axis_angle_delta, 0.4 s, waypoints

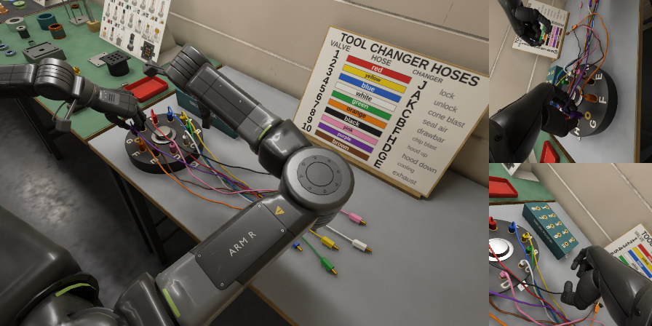R 540 -37 163, 0 0 -100, 99 13 0, 14, tips 17 26 107, 17 68 108, 6 43 74, -10 40 66, -22 39 60. L 475 196 95, 31 17 -94, -54 84 -3, 8, tips 14 -33 124, 23 -57 125, 6 -55 125, -10 -43 56, -22 -42 51. Base. Camera 53 -390 645, 60 33 -73, 49 -87 0

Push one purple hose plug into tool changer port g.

right position: 0.0 0.0 0.0; gripper: 1.4; thumb: 0.0 0.1 -0.1; index: 0.0 0.0 0.0; middle: 0.0 0.0 0.0; ring: 0.0 0.0 0.0; little: 0.1 0.0 0.0
left position: 0.1 0.1 -0.6; rotation: -0.53 0.85 0.00 6.3; gripper: 0.0; thumb: 0.2 -1.0 -0.3; index: -0.2 0.8 -0.3; middle: 0.0 0.3 -0.1; ring: 0.0 0.0 0.0; little: 0.1 0.0 0.0
base: 0.0 0.0 0.0
